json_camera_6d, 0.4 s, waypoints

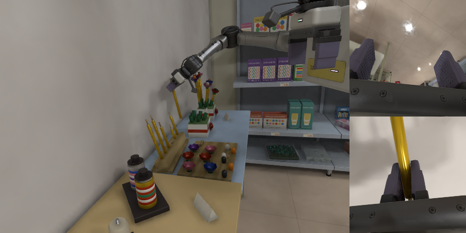R -21 -154 1174, -66 60 46, -33 32 -89, 13. L 302 -125 493, 9 95 30, -1 -30 95, 94. Base. Camera 525, -9 -95 -30
{"right": {"position": [-0.021, -0.154, 1.174], "rotation": [0.679, 0.734, 0.016, -0.329, 0.324, -0.887], "gripper": 0.013}, "left": {"position": [0.302, -0.125, 0.493], "rotation": [-0.996, 0.092, 0.020, -0.009, -0.304, 0.953], "gripper": 0.094}, "base": [0.000, 0.000, 0.000]}

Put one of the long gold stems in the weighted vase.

{"right": {"position": [0.064, -0.200, 1.287], "rotation": [0.619, 0.784, 0.047, -0.334, 0.317, -0.887], "gripper": 0.011}, "left": {"position": [0.302, -0.125, 0.493], "rotation": [-0.996, 0.092, 0.020, -0.009, -0.303, 0.953], "gripper": 0.094}, "base": [0.000, 0.000, 0.000]}
